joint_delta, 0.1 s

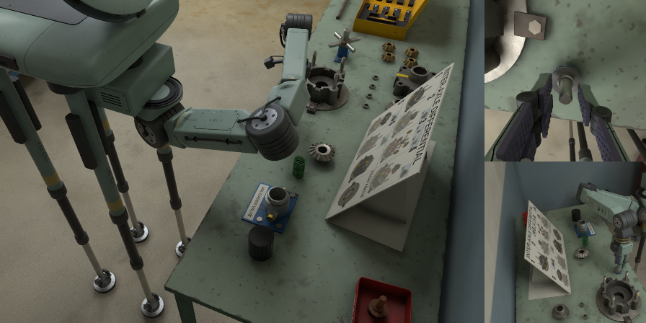R joints 16 110 -72 117 -64 96 -85, 496 292 59, 0 0 -100, 17 -99 0, 29. Torso joints 551. Camera 747 -686 865, -26 63 -73, 92 39 0

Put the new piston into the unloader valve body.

R500500500500500500500471
